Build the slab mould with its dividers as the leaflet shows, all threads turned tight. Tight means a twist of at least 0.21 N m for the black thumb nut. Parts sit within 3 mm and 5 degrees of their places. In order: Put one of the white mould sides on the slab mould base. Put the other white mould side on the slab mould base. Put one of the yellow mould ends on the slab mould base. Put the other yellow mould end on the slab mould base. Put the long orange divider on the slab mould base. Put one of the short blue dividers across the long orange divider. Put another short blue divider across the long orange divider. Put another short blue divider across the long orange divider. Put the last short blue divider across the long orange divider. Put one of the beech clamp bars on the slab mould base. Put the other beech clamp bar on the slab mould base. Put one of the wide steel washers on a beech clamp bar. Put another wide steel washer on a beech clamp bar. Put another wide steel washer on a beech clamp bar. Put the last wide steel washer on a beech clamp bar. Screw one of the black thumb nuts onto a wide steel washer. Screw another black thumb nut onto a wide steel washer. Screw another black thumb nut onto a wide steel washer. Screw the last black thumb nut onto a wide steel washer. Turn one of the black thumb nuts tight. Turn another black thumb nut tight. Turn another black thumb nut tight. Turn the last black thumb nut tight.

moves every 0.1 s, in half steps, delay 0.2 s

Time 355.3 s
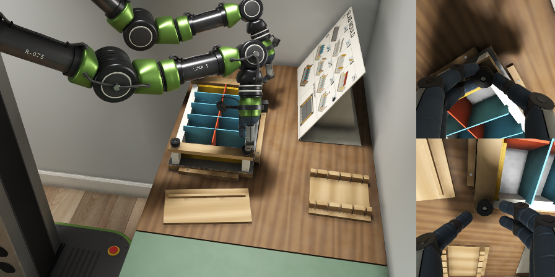C541 R524720497499600507495493600036t500473645i512526647m488526647e442658481 L537727583495600505566508425016t500516644i512483646m488483646e444678575

hold
hold
hold
hold
L505496502500528500500i500520492m500521491
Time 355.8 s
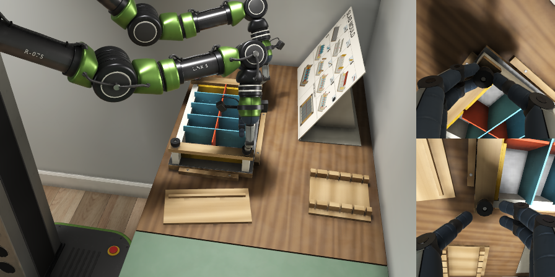C541 R524720497499600507495493600036t500473645i512526647m488526647e442658481 L537727583497600507541508409016t500516644i512483646m488483646e447675577

L504496500500550500500
L504496500499550498500
hold
hold
hold
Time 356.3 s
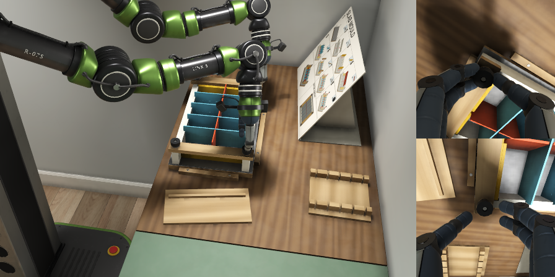C541 R524720497499600507495493600036t500473645i512526647m488526647e442657481 L537727583497600507524508403015t500516644i512483646m488483646e450672577

hold
hold
L506496499502528499500
L505496497502550499500
L505494497500550500500
L505496497499532498500
